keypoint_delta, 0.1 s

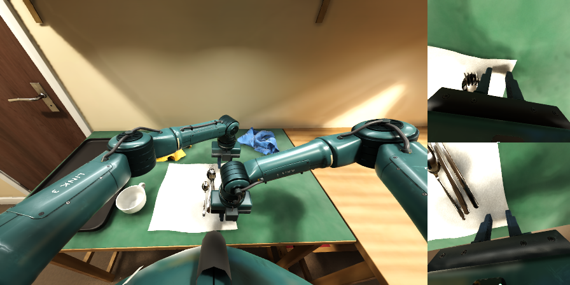R 47 491 210, -1 100 0, 100 1 0, 30. L 45 490 428, -2 100 1, 100 2 -1, 30. Base. Head 0 40. Camera 1310, 0 64 77, 100 0 0

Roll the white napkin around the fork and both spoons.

R500505500500500500500500500 L499505500
